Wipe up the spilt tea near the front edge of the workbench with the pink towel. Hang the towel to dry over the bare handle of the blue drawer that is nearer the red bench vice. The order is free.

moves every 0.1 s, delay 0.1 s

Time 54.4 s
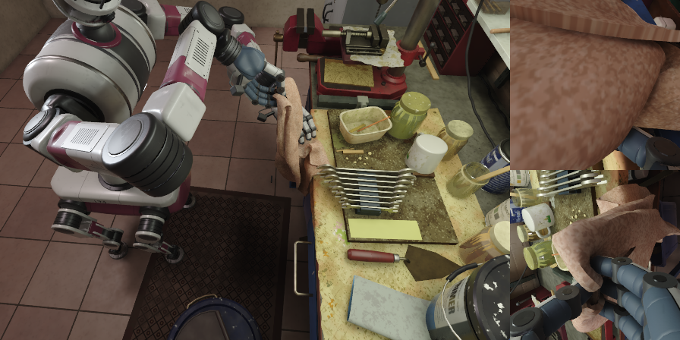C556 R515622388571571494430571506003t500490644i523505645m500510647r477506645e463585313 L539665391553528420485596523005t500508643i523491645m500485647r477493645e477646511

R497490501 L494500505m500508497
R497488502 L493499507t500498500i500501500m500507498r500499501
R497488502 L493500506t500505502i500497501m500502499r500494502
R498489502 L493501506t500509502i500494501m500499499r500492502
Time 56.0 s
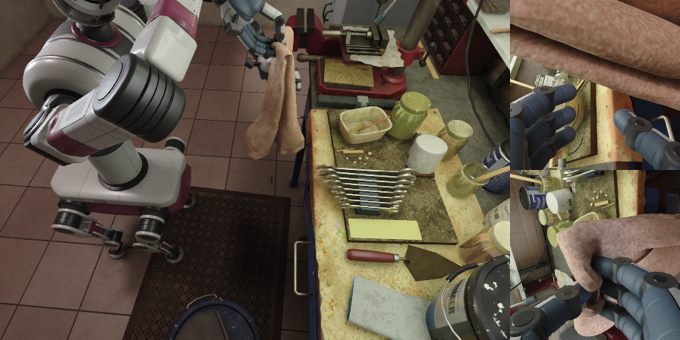C556 R514595401570571494429571506003t500490644i523505645m500510647r477506645e461572327 L526650425547529417456589507036t500527645i523474647m500474646r477474647e458623539

R502493508500499499500 L494490521496497508500t500503500i500498500m500497500r500497500e482482512
R503494511 L491488528494495511500i500498500m500498500e474500517
R505497514500498500500 L489486534493494514500t500504500i500496500m500496500r500496500e466510521
R505498515500498500500 L486485536492494515500i500497500e462511521
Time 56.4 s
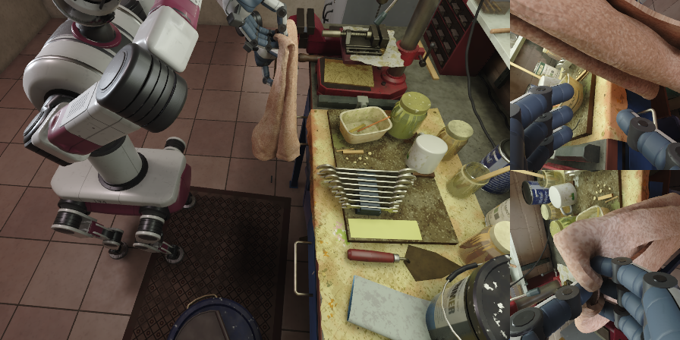C556 R516593406571571495429571504003t500490644i523505645m500510647r477506645e462570333 L522645437547530417441581496042t500530645i523471647m500471646r477471647e446616548

R504498515500498499500 L485485536492494515500t500504500i500496500m500496500r500496500e461507519
R504498514500498499500 L486485536492494516500
R505499515500498500500 L487485536492493516500t500504500i500496500m500496500r500496500
R505499515500498500500 L487485536492493515500
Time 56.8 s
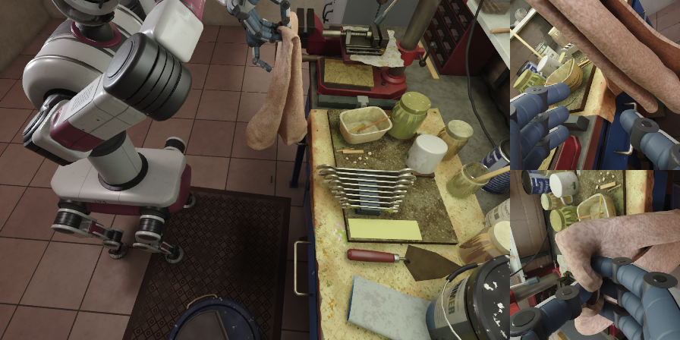C556 R517592412571570497430571503003t500490644i523505645m500510647r477506645e463570337 L517639451548531418428567482048t500533645i523468647m500468646r477468647e433618553

R505498514500498500500 L487486536492493515500t500505500i500496500m500496500r500496500
R505498514501498500500 L487485537492493516500
R504499515501497500500 L487485537492494516500t500505500i500496500m500496500r500496500
R504499515 L488485537492494515500
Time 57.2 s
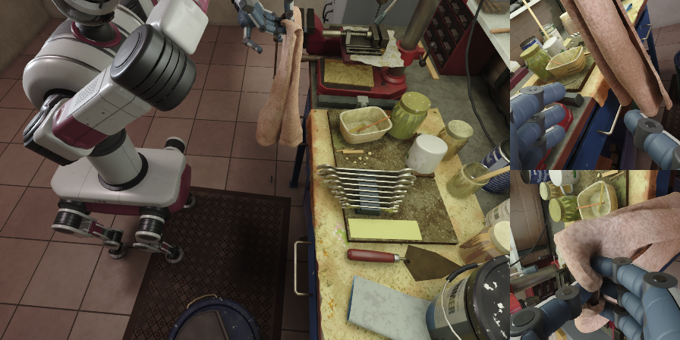C556 R520592418571571499429571501003t500490644i523505645m500510647r477506645e464570342 L511633467550533420417546467056t500538645i523464647m500464646r477464647e418620557

R505498514500498499500 L488486535492493515500t500505500i500495500m500496500r500496500
R507498513500497499500 L489487532492493514500r500496500
R510499511500497500500 L490490526493494513500t500504500i500495500m500495500r500495500
R514499508500496500500 L493493518494495511500t500504500i500496500r500496500
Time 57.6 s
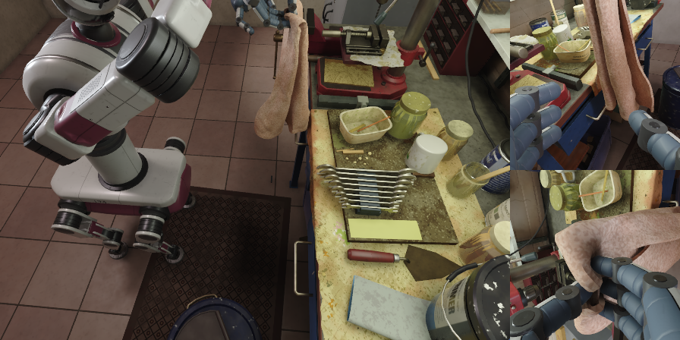C556 R523591425571571502429571498003t500490644i523505645m500510647r477506645e465570348 L505627482551534421414521454065t500542645i523459647m500460646r477459647e404623558

R516499506500495499500 L495495511495496509500t500505500i500496500m500495500r500496500
R518499504500495499500e507509505 L496497506495496508500t500505500i500496500m500495500r500496500
R518499503500495500500r500497499e507509505 L496498504495496507500t500505500i500496500r500496500
R518499503500495500500 L497499503496497506500t500504500i500496500m500496500r500496500
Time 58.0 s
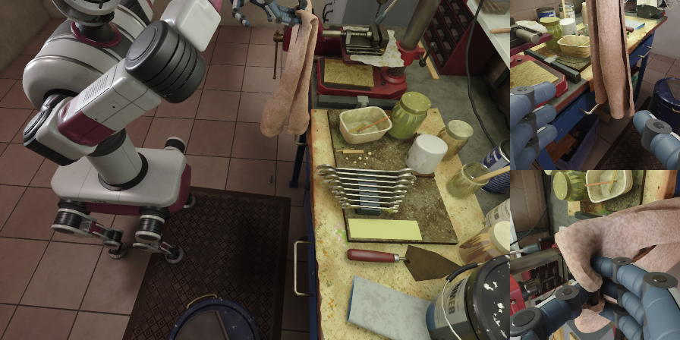C556 R530591427570571507429571493003t500490644i523505645m500510647r477506645e467574350 L503625486551534421415506447075t500547645i523455647m500454647r477455647e401624558

R518499501500496499500 L498499503497498505500
R517500499500497499500 L498499502498498503500
R516501499500497500500
R515501499500497500500
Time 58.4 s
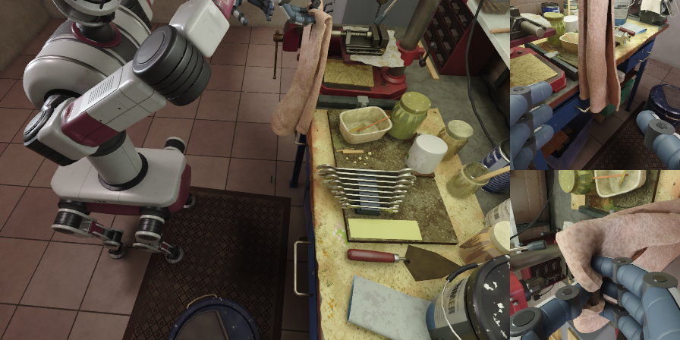C556 R537591427570571510430571490003t500490644i523505645m500510647r477505645e468575351 L503625487552534422417500445079t500549645i523452647m500452647r477452647e400624558

R514500498500497499500
R508500499
R503500499
hold
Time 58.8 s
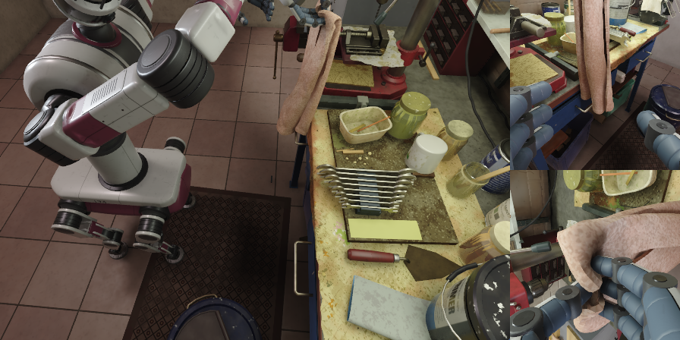C556 R541591427570570512431571487003t500490644i523505645m500510647r477505645e469577351 L503625487552534422417500445080t500549645i523452647m500452647r477452647e400624558

hold
hold
hold
hold
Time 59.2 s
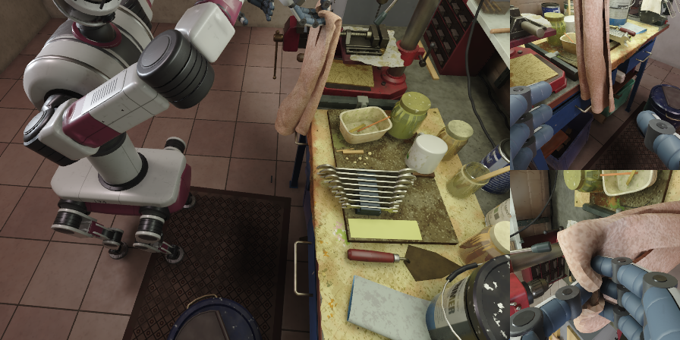C556 R541591427570570512431571488003t500490644i523505645m500510647r477505645e469577351 L503625487552534422417500445080t500549645i523452647m500452647r477452647e400624558

hold
hold
hold
hold
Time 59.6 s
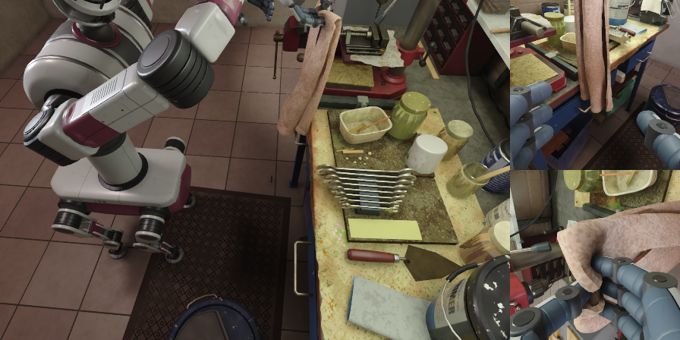C556 R541591427570570512431571488003t500490644i523505645m500510647r477505645e469577351 L503625487552534422417500445080t500549645i523452647m500452647r477452647e400624558

hold
hold
hold
hold
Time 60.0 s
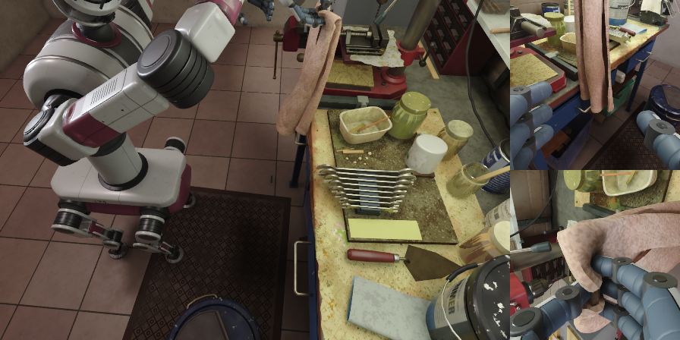C556 R541591427570570512431571488003t500490644i523505645m500510647r477505645e469577351 L503625487552534422417500445080t500549645i523452647m500452647r477452647e400624558

hold
hold
hold
hold
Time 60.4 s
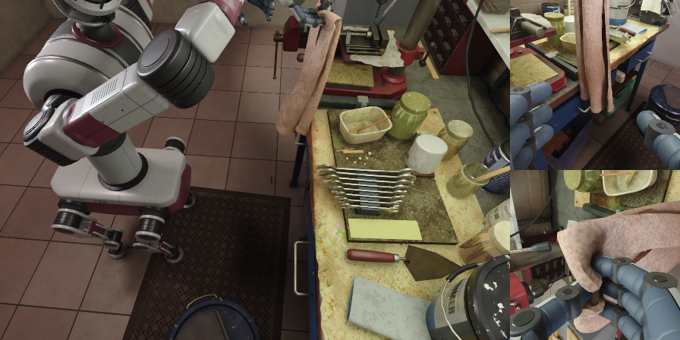C556 R541591427570570512431571488003t500490644i523505645m500510647r477505645e469577351 L503625487552534422417500445080t500549645i523452647m500452647r477452647e400624558

hold
hold
hold
hold
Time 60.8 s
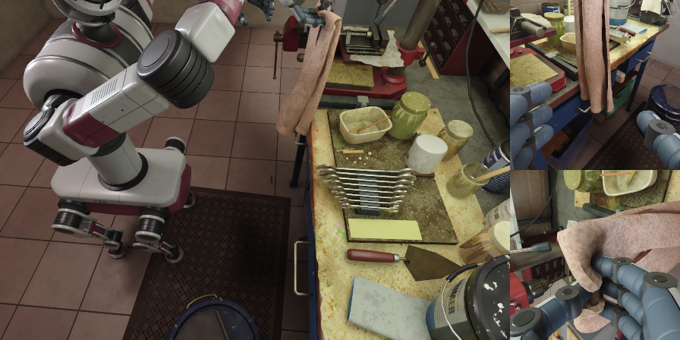C556 R541591427570570512431571488003t500490644i523505645m500510647r477505645e469577351 L503625487552534422417500445080t500549645i523452647m500452647r477452647e400624558

hold
hold
R501504502
R502508503
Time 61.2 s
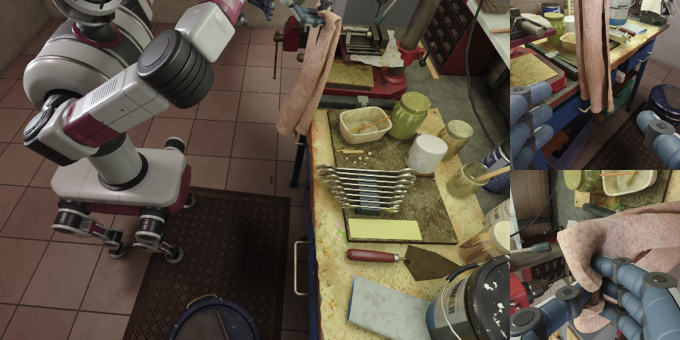C556 R541591427570570512431571488003t500490644i523505645m500510647r477505645e469577351 L503625487552534422417500445080t500549645i523452647m500452647r477452647e400624558

R502511503
R502512502
R501514501
R501516500
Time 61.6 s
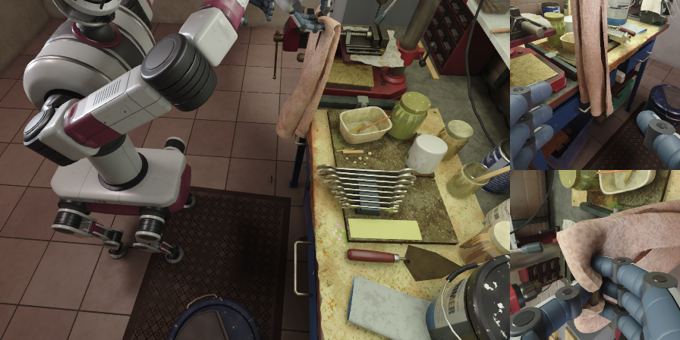C556 R542597428570570512431571488003t500490644i523505645m500510647r477505645e470579351 L503625487552534422417500445080t500549645i523452647m500452647r477452647e400624558

R500517500500500501500
R500517500
R499517500
R499518499
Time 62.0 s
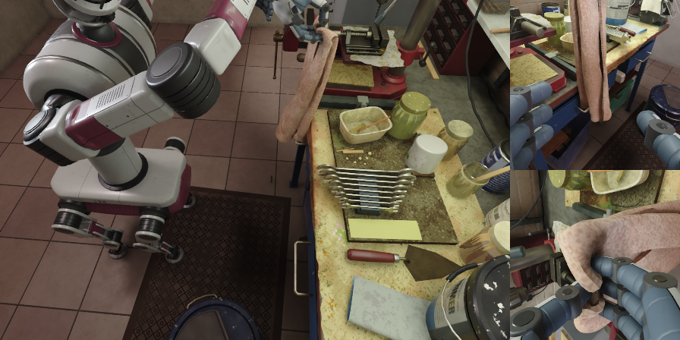C556 R542605428569571512430571488003t500490644i523505645m500510647r477505645e472582349 L503625487552534422417500445080t500549645i523452647m500452647r477452647e400624558

R498520500
R498521500
R497522501
R496522500
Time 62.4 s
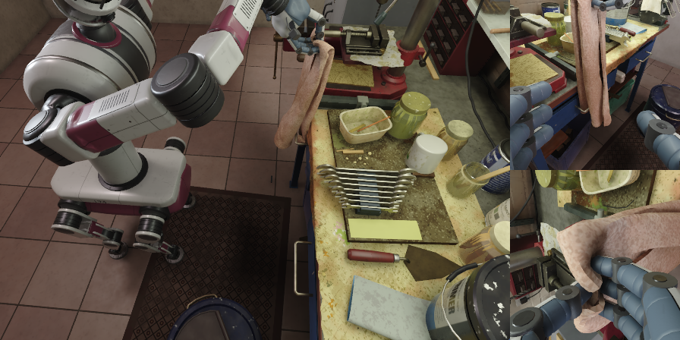C556 R541612428570571512430571488003t500490644i523505645m500510647r477505645e473585348 L503625487552534422417500445080t500549645i523452647m500452647r477452647e400624558

R495523500
R496521500
R497513500
R498505500
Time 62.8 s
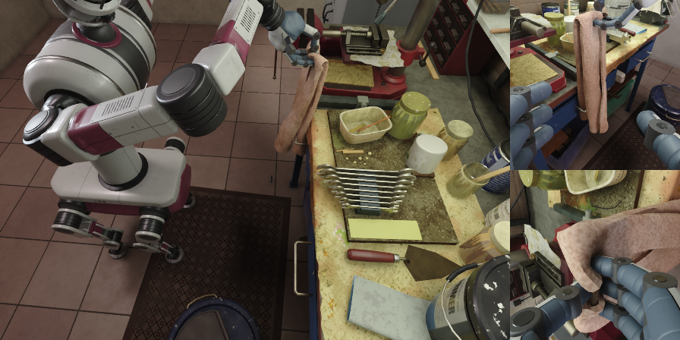C556 R540622428570571512430571488003t500490644i523505645m500510647r477505645e475589345 L503625487552534422417500445080t500549645i523452647m500452647r477452647e400624558

hold
hold
hold
hold
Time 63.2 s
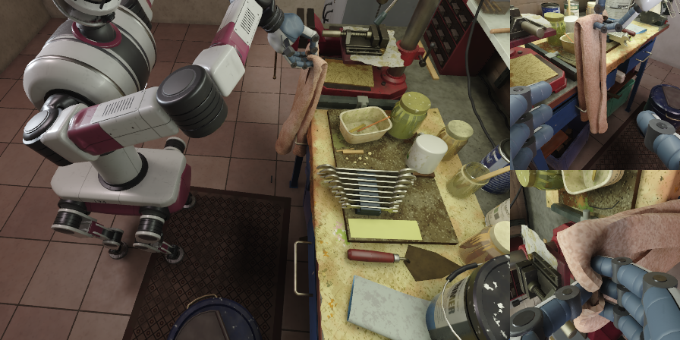C556 R539622428569571512430571488003t500490644i523505645m500510647r477505645e475589345 L503625487552534422417500445080t500549645i523452647m500452647r477452647e400624558

R499513500500502500500
R497526499500505500500
R496533499500506500500
R496532499500506499500
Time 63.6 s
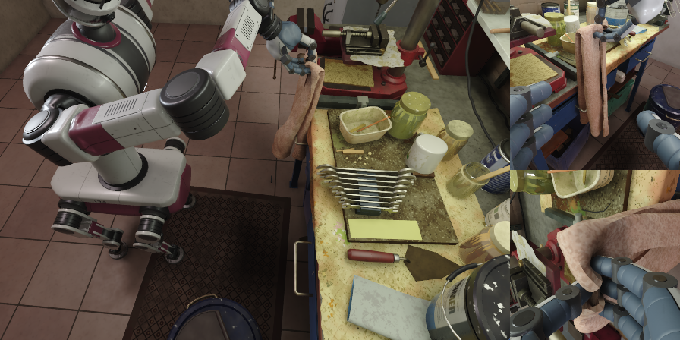C556 R539631427570571508430571492003t500490644i523505645m500510647r477505645e476592346 L503625487552534422417500445080t500549645i523452647m500452647r477452647e400624558

R496532499500506500500
R497533499500506500500
R497535499500506500500
R497535500500505500500
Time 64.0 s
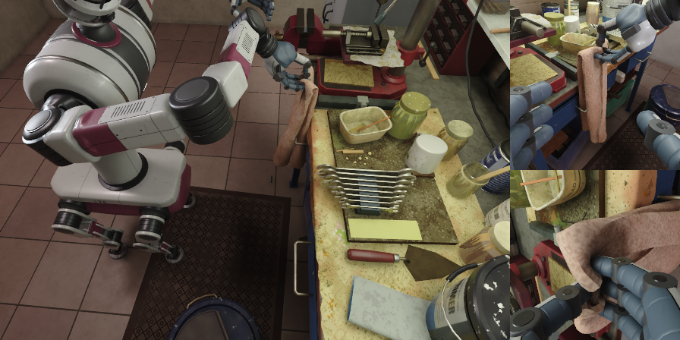C556 R537645427571570502430571498003t500490644i523505645m500510647r477505645e478598348 L503625487552534422417500445080t500549645i523452647m500452647r477452647e400624558

R497537500500504500500
R497539499500504500500
R497539499500504500500
R497539500500504500500
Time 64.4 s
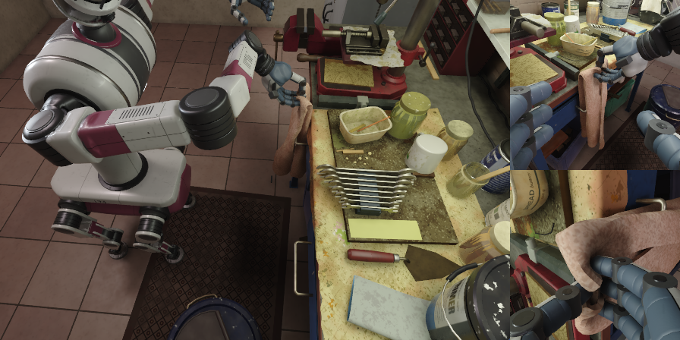C556 R536661427571571498429571502003t500490644i523505645m500510647r477505645e480606351 L503625487552534422417500445080t500549645i523452647m500452647r477452647e400624558

R498538500500503500500
R498536500500503500500
R498533499
R499530500500502500500
